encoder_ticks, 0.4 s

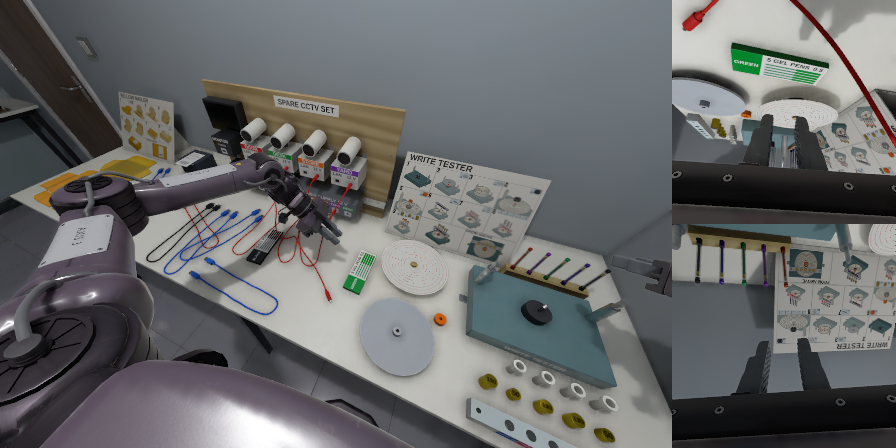R joints 43 96 -37 119 -42 -3 101, 553 -361 315, 76 20 -61, -26 97 0, 26. L joints 76 63 -87 89 -53 30 39, 532 211 142, 10 -69 -71, 99 14 1, 21. Torso joints 747. Base. Head 24 46. Camera 128 32 659, 63 28 -72, 41 -91 0
2534,3139,1632,3397,1569,2008,3203,26,2913,2765,1052,3060,1445,2393,2492,21,747,0,0,2048,2320,2572

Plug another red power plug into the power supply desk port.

2534,3140,1632,3398,1570,2009,3203,26,2945,2700,978,2994,1349,2468,2280,21,747,0,0,2048,2320,2572
